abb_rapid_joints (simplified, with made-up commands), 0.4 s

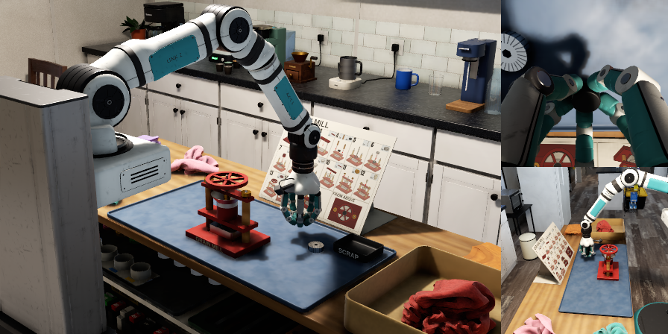R joints 10 66 77 0 37 -41, 662 -100 56, -1 0 -100, 86 51 0, 21, tips 0 -17 146, 18 -6 146, 11 16 147, -11 15 146, -16 -5 145. Torso joints 880. Base. Camera -710 -1021 804, 73 59 -34, 63 -78 0
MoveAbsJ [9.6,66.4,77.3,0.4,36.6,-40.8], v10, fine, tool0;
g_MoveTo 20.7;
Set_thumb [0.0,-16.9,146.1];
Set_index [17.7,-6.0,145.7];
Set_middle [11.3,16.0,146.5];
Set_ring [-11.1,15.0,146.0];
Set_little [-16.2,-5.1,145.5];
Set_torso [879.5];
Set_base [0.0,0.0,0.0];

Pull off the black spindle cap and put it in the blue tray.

MoveAbsJ [9.7,71.0,74.3,0.3,34.5,-40.8], v100, fine, tool0;
g_MoveTo 6.0;
Set_thumb [0.0,-6.9,140.1];
Set_index [4.2,0.2,137.2];
Set_middle [1.2,2.5,137.0];
Set_ring [-0.1,3.5,137.0];
Set_little [-2.6,-2.1,137.0];
